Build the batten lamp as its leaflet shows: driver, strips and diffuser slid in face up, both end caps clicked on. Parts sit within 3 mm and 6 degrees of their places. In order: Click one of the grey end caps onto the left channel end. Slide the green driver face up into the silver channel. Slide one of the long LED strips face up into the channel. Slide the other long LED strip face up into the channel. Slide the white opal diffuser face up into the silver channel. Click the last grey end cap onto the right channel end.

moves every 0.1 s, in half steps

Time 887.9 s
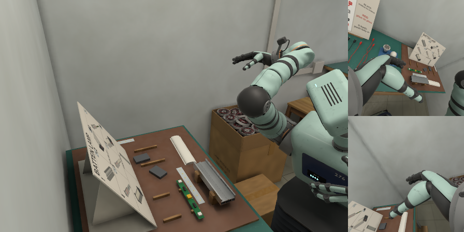C530 R561583490408535483483503599081t513490603i518589604m503590605e559588426 L586601362466528590580458543080t513510603i518411604m503411605e669625301

R501498504 L501498502
B503498495
L501496504 B509491481
B516482464
B523475450
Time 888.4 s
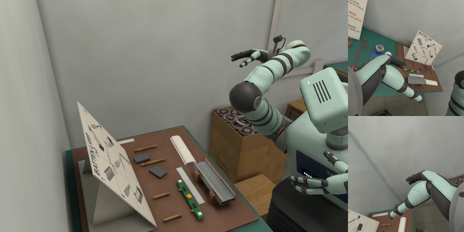C530 R559582499407534491491502600081t513490603i518589604m503590605e552589433 L574601369473528592583458537080t513510603i518411604m503411605e655625302

B527471441
B528470438
B527471441
R513494500 B523476450
B516483464
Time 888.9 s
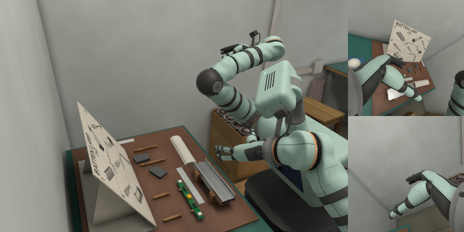C530 R551583526407535510512503599081t513490603i518589604m503590605e533588462 L538601396493528596589458519080t513510603i518411604m503411605e604625312

B508491482
hold
hold
hold
hold
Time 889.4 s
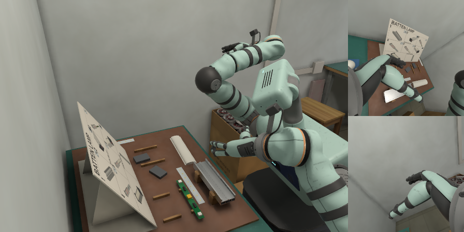C530 R553582527407534512514502599081t513490603i518589604m503590605e530588467 L537601397495528596589458517080t513510603i518411604m503411605e597625314

hold
hold
hold
hold
R505492503 L503490503e502496499
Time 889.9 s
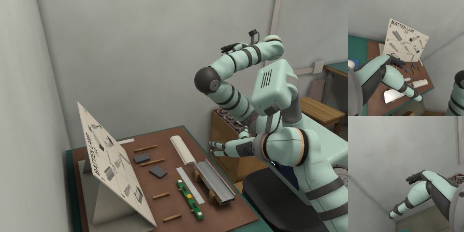C530 R552582527407535512514503599081t513490603i518589604m503590605e530588466 L537601397495528596589458517080t513510603i518411604m503411605e597625314

R506480504e494490508 L506478504e513474502
R508468506499500503500e494480515 L508462504499500503500e523454505
R511456507e496474514 L508450506e521446508
R508448504e497474511 L506444504e514444510
R503452501e496478508 L503452501e513448508
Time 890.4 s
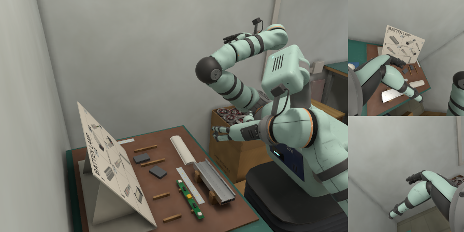C530 R554571528407534512514503599081t513490603i518589604m503590605e531580470 L538588398495528596590459517080t513510603i518411604m503411605e602612316

R499460503e496482506 L500460500e513456506
R499464503e497482503 L498464501e511460507
R501460502e499480504 L501460502e511456507
R503460501e497482505 L503460503e511456507
R503462501e497484505 L501462504e509458508
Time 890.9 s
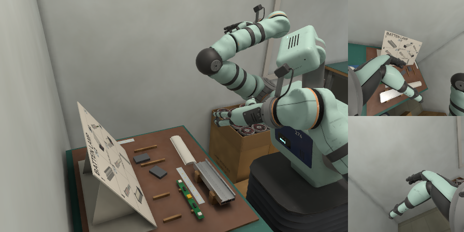C530 R554561528407534512514503599081t513490603i518589604m503590605e531573472 L538578398495528596590459517080t513510603i518411604m503411605e606599318

R501462502e499484504 L499462503e509458508
R499464503e499486503 L498464501e506462506
R498462501e499486504 L498462501e506462506
R498462501e499486504 L500464500e506462506
R499464503e499486504 L501464502e506462506
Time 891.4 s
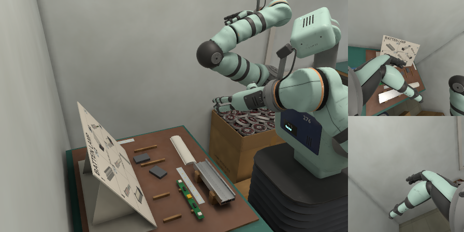C530 R553551527407534512514503599081t513490603i518589604m503590605e532568474 L537568398495528596589459517080t513510603i518411604m503411605e609588319

R499468503499500498500e497488505 L498468501e508458506
R498478501e495498504 L498482501499500498500e506470504
R498492501e494506502 L498494501e498488501
R498498501 Le496500501
L498498501
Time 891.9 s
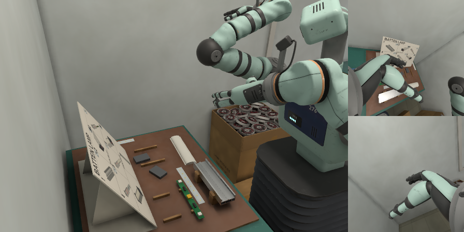C530 R552547527407535512514503599081t513490603i518589604m503590605e531567475 L536566397495528596589458517080t513510603i518411604m503411605e611582320

hold
R505496503
R506496504500500500500
R506500504501502497500
R504510507503506489500
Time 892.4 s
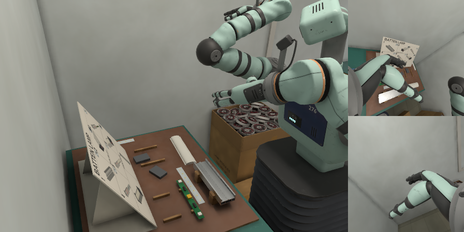C530 R552548527408537514515502599081t513490603i518589604m503590605e531566475 L537566397495528596589458517080t513510603i518411604m503411605e611582320

R504522511505510477500
R507534515509516463500
R517544520511524452500e474556523
R528548522512530441500
R540548520513536430500e470578544
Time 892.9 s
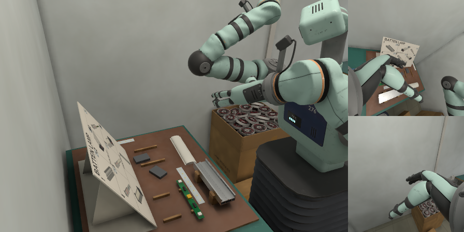C530 R558561532437569536533481593081t513490603i518589604m503590605e525578481 L536566397495528596589458517080t513510603i518411604m503411605e611582320

R554544516513542420500e473590551
R568534507515550411500e478602562
R578516493517558404500e487610574
R582496475517566398500e499616585
R576476449515576394500e514620592
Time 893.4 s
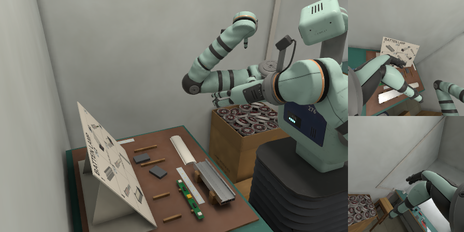C530 R580566530537575556538433564081t513490603i518589604m503590605e520605500 L536566397495528596589458517080t513510603i518411604m503411605e611582320

R560458421518584395500e529618600
R532448393520594396500e546612607
R493448363525602399500e563604614
R448464342532610405500e579590617
R405498334539614415500
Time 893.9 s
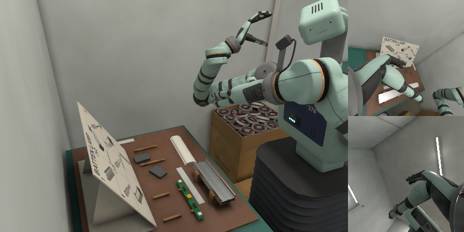C530 R580553491599494487497403523081t513490603i518589604m503590605e534633529 L536566397495528596589458517080t513510603i518411604m503411605e611582320

R368542337548616423500
R344594354560616432500
R335618384568592437500e585496596
R336602411563550437500e524444566
R338584432555528437500e480410542
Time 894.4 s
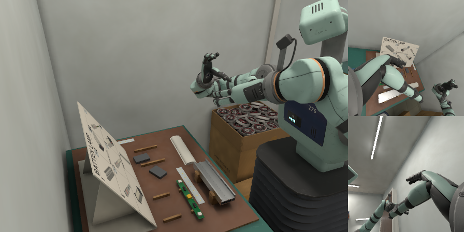C530 R535577456548478415443418489081t513490603i518589604m503590605e554636554 L537565398495529596589458517080t513510603i518411604m503411605e611582320

R350590447557528443500e475398533
R394618453575532458500e483388531
R448644469592530474500e499386534
R477654506599526482500
R487644542594522486500
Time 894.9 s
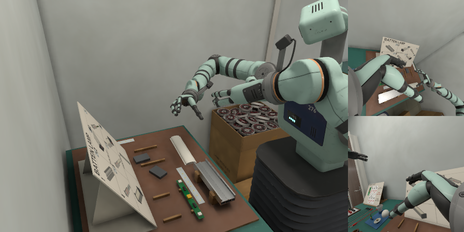C530 R513617449524538410416461462081t513490603i518589604m503590605e552607563 L537565398495528596589458517080t513510603i518411604m503411605e611581320

R491626568583520485500e523408520
R497604581573518486500
R506580582561512486500
R509556573547510489500
R510536556535508491500
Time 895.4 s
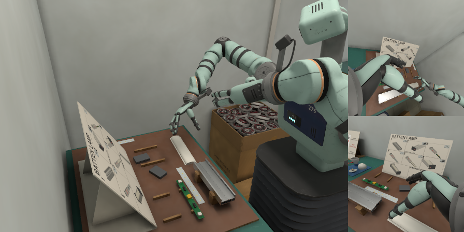C530 R513643471521578441408495461081t513490603i518589604m503590605e559587567 L536566398495528596589458517080t513510603i518411604m503411605e611582320

R508520537523504494500
R506506517
R503498503504500499500
hold
hold
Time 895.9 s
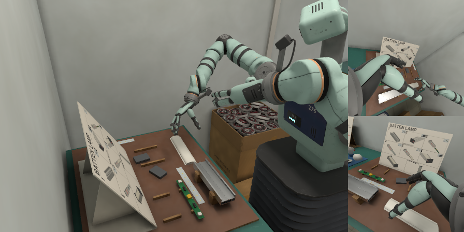C530 R514645475522582447408500462081t513490603i518589604m503590605e561585568 L536566398495528596589458517080t513510603i518411604m503411605e611582320

hold
hold
hold
R504494499
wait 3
L500498500
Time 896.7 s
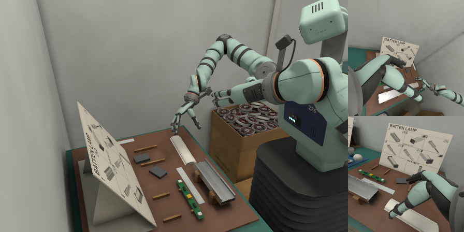C530 R514644475522582447408500462081t513490603i518589604m503590605e561584568 L536566398495528596589458517080t513510603i518411604m503411605e611582320

L490502501497502503500
L472510505489506512500
L449524511482510521500
L425540516473514526500
L406556527464520531500
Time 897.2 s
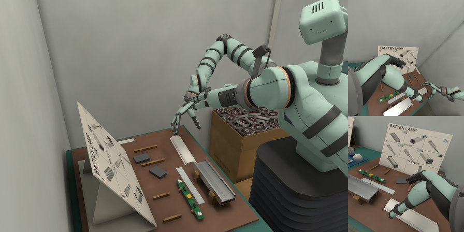C530 R514644475522582447408500462081t513490603i518589604m503590605e561584568 L522573400499544590596476513080t513510603i518411604m503410605e600586324

L394576544455522536500e397548559
L389598558447526537500e393556578
L392618574439530537500e398556593
L403632589432534537500e409556606
R504496501 L421640598427538535500e420558619
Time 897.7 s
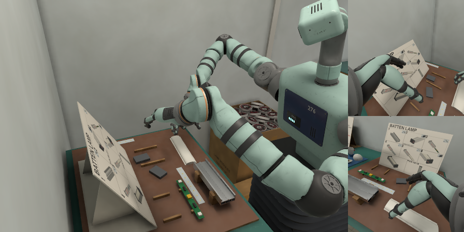C530 R514644475522582447408500462081t513490603i518589604m503590605e561584568 L493607418500585553598509485080t513510603i518411604m503410605e572600347

L441638602426540531500e437554626
L462630601427542527500e454548627
L481614595432542525500e468542618
L496594583439540520500e482536605
L504570568449534517500e492526589
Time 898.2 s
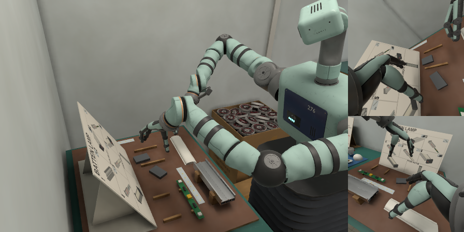C530 R514644475522582447408500462081t513490603i518589604m503590605e561584568 L484639442489599494581506442080t513510603i518411604m503410605e561612379

L508550550462526513500e497518568
L508528531475516508500e499510542
L506510513e499504522
hold
hold
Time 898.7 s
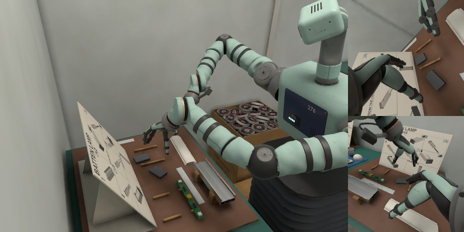C530 R514644475522582447408500462081t513490603i518589604m503590605e561584568 L485645447483597481575500434080t513510603i518411604m503410605e560614389

hold
hold
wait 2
L506494498
hold
L503494497
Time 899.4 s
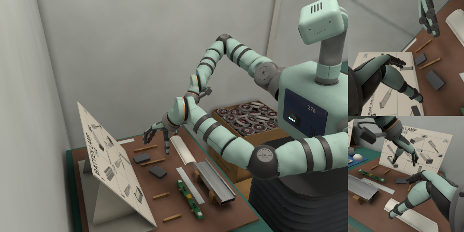C530 R514644475522582447408500462081t513490603i518589604m503590605e561584568 L485644447483597481575500434080t513510603i518411604m503410605e560615388

hold
L504496499
Rt500502501i500498501m500497500 L504498499t500498501i500502501m500503500
Rt500505501i500495501m500495500 L504506499t500495501i500505501m500505500
Rm500495500 L504520499m500505500
Rt500505500i500495500m500495500 L504540499500502500500t500495500i500505500m500505500
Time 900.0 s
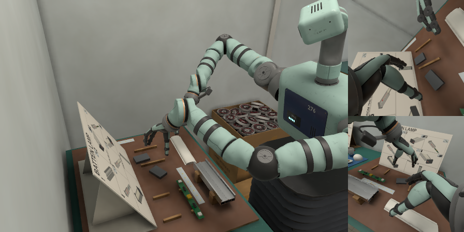C530 R514644475522582447408500462079t513494604i518584605m504585605e561584568 L485647447483597481575500434078t513506604i518416605m503415605e561616388

Rt500502500i500498500m500499500 L504556499t500494501i500503501m500502500
Rt500512501i500493501m500496500 L504564499t500483502i500510502m500505501
Rt500502500i500498500m500498500 L504562499t500499500i500501500m500502500
R504498499t500509501i500494501m500497500 L504546499t500503499m500501500
Rt500497499i500502499m500499500 L504526499
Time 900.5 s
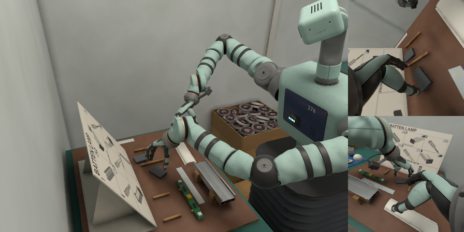C530 R514644475522582447408500462066t513501605i518579606m504581605e561584568 L485663447483597481575500434066t513499605i518421606m504419605e563624389

L504508499
L504500499
Ri500501500
Rt500499500
L502498499
L502506499
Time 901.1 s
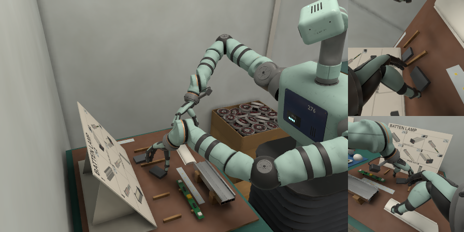C530 R514644475522582447408500462070t513498604i518580605m504581605e561584568 L485665447483597481575500433071t513503604i518419605m504419605e563625390

L504514499
L503524497
L503528497
L504522499
L504514499
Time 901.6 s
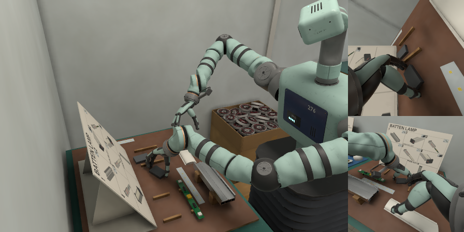C530 R514644475522582447408500462070t513498604i518580605m504581605e561584568 L485672447483597481575500433071t513503604i518419605m504419605e564627391

hold
L504498499
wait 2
Lt500494500i500505500m500505500
hold
Lt500494500m500505500
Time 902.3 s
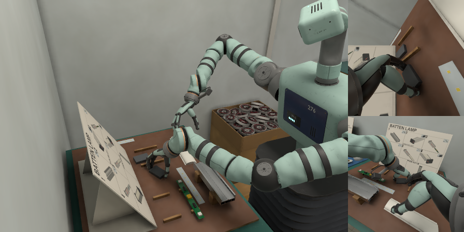C530 R514644475522582447408500462070t513498604i518580605m504581605e561584568 L485673447483597481575500433063t513498604i517421605m504423605e565628391

Lt500494500i500505500m500505500
Lt500494500i500505500m500505500
Lt500494500i500506500m500505500
Lt499500500i500506500m500500499
Li500506500
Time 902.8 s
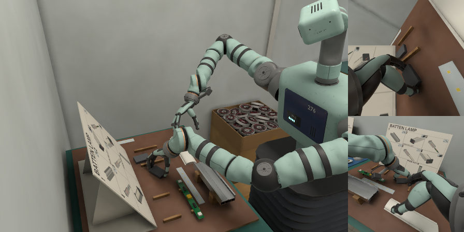C530 R514644475522582447408500462070t513498604i518580605m504581605e561584568 L485673447483597481575500433057t513495604i517425605m504425605e565628391

Lt500495501i500504501m500502500
Lt501483499i500509500m500506500
Lt502472496i500516499m500509499
Lt502470495i500519499m500510499
Li500520499m500511499
Li500520498
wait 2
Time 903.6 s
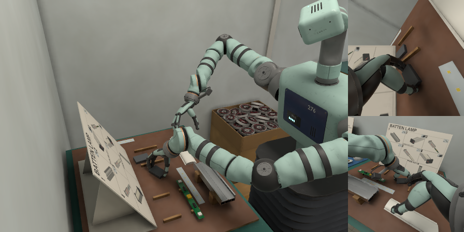C530 R514644475522582447408500462070t513498604i518580605m504581605e561584568 L485673447483597481575500433054t513493605i517426605m503426605e565628391

L504488499
L504474499
L503456497
L505444496504498499500
L508448493512494498500
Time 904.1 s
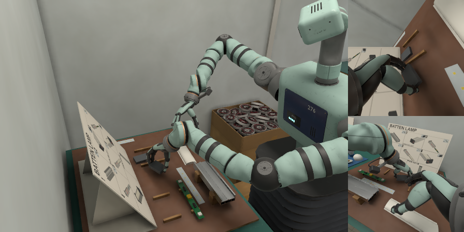C530 R514644475522582447408500462070t513498604i518580605m504581605e561584568 L485665447483597482575501434054t513493605i518426605m503426605e564625389

L513460487518490498500
L515466482526486496500
L519464481532484494500
L521464480532484494500
L523468475532484494500e516518454
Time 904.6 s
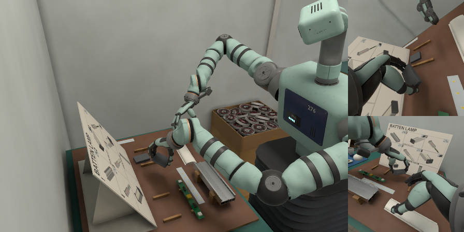C530 R514644475522582447408500462070t513498604i518580605m504581605e561584568 L489655444488599505583512446054t513493605i518426605m503426605e566629378

L532474468534482495500e524526446
L544480460534482495500e537538441
L557488449532484494500
L566494440532484494500
L570498437534484493500
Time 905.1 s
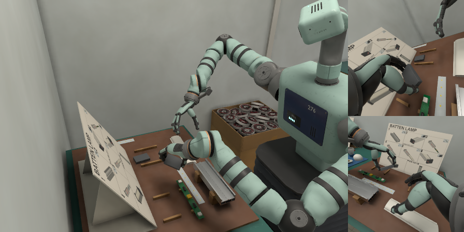C530 R514644475522582447408500462070t513498604i518580605m504581605e561584568 L502650432489594533592522467054t513493605i518426605m503426605e578640361

L572500438534484493500
L572500438534484493500
L572500438534484493500
L572502436534484493500
L570502437532484494500e604534465
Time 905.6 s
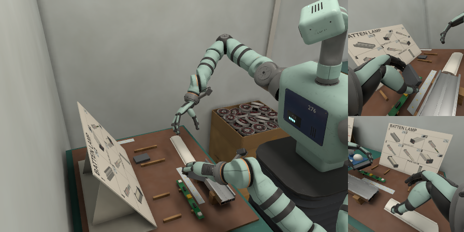C530 R514644475522582447408500462070t513498604i518580605m504581605e561584568 L521650416487579560596524490054t513493605i518426605m503426605e604652345

L572502438532484494500e609528472
R503498497 L571502441534484493500e612520475
R508500487 L566506444534484495500e609516485
R514506472 L557510449534484495500e604514495
R523514448 L546520461534484493500e592516510
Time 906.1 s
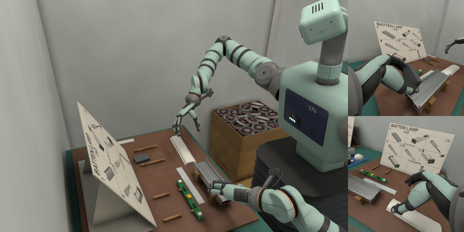C530 R515645472522582447408500462070t513498604i518580605m504581605e559587567 L539651401479558579597519512054t513493605i518426605m503426605e634657340

R532520426e447572473 L535528472532484494500
R537524414 L525532479532484496500
R538524411 L522534482534484495500
R532526426499502503500 L520534485532484494500t503471494
R526528445 L517530488526484496500
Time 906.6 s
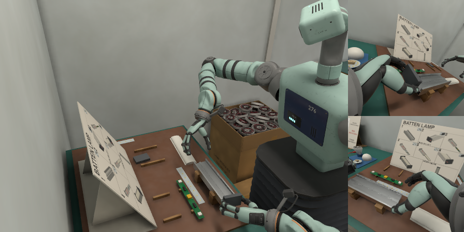C530 R524653450521582447407500462070t513498604i518580605m504581605e544611556 L546659395469533589595506531054t513493605i518426605m503426605e653662348

R517536469500500500500 L511522501518490498500
R509542489 L502516512512494498500
R502538499 L494510521
R501530502 L493506523
R503516501 L497502516
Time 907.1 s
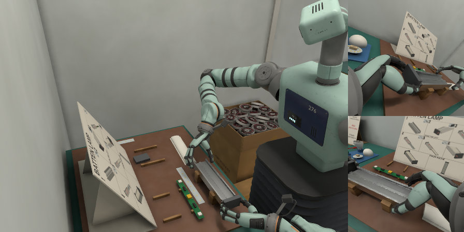C530 R526663446522582447407500462070t513498604i518580605m504581605e544622552 L546664398464524590593502537054t514493605i518426605m503426605e655666355

L499498504
R502496499
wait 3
Lt501471494
R501498502 L501498502
hold
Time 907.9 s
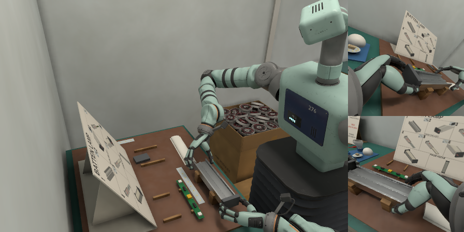C530 R526664446522582447407500462070t513498604i518580605m504581605e544622552 L545664399464525590593502537054t514493605i518426605m503426605e654666355

hold
hold
Rt500507500i500495500m500495500 Lt502460488i499527496m501515497
Lt502456486i499530495m501517497
Ri500495500m500495500 Lt503454484i499533493m501519496
Rt500506500i500495500m500495500
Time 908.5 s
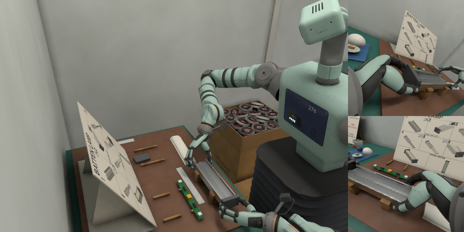C530 R526664446521582447407500462058t513505604i518575605m504576605e544622552 L545664399464525590593502537053t513492605i517427605m504426605e654666355

Rt500506500i500495500m500495500 Lm500519496
Rt500506500i500495500m500495500
Rt500500501i500495500m500495500
Ri500499500m500495500
Rt500509500i500495500m500498500
Rt502529495i500485498m500494499
Rt503543487i499475495m500489498
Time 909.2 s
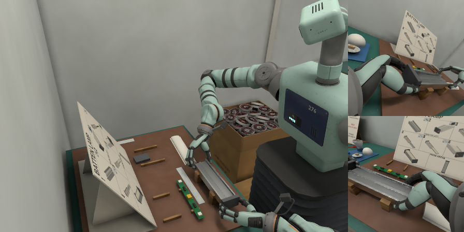C530 R526664446522582447407500462050t513508605i518569605m504570605e544622552 L545664399464525590593502537053t513492605i516427605m503427605e654666355

Rt504545484i499472493m500486496
Rt504545483i499470492m500483496
hold
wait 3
L501498504
L501498508499498503500
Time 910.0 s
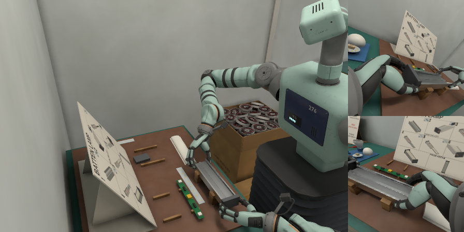C530 R526664446522582447407500462048t512510605i517569605m503570605e544622552 L545664399464525590593502537053t513492605i516427605m503427605e654666356

L501496508
L500496506500498500500
L499498509
L499498509
L500496506
